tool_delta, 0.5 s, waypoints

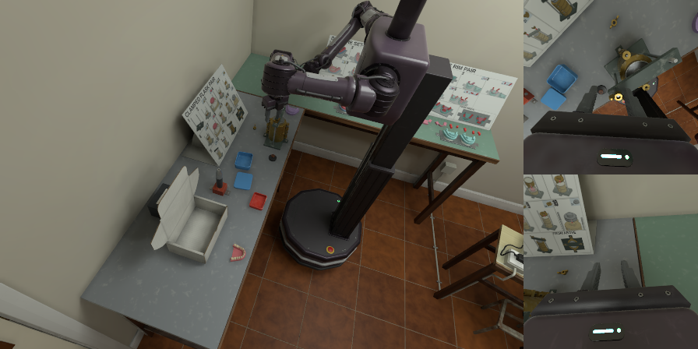R 147 881 1295, -74 64 19, 25 0 97, 38. L 122 856 1016, 0 100 0, 86 0 52, 49. Base. Camera 1039, 7 78 62, 100 -8 0

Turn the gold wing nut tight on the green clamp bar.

R500499499 L460480501499500469501 B500500500
